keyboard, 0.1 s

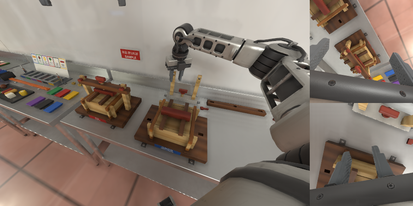R 109 283 510, 1 99 17, 98 -5 21, 38. L -119 -13 260, 0 100 0, -91 0 -42, 110. Base. Head -25 42. Camera 491, 0 67 74, 100 0 0

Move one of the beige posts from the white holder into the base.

R> d2 r5 w24 i1 e7
